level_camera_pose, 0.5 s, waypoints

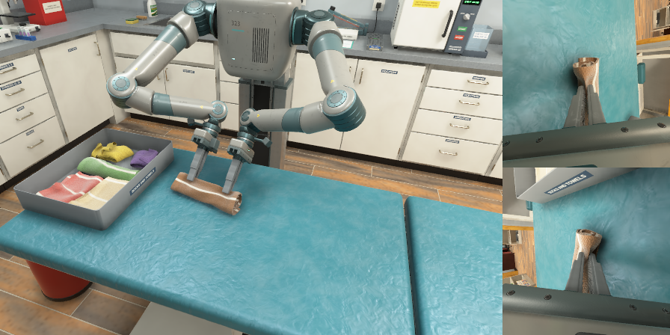R -192 686 941, -32 70 -64, 31 71 63, 10. L -64 685 874, -31 70 -64, -31 -71 -63, 7. Base. Camera 724, 1 56 83, 100 -3 0
R452671485468570436531571563010 L484671468469570436469429437007 B500500500

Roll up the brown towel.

R446666474479588458539547579007 L479666457480589458461453421005
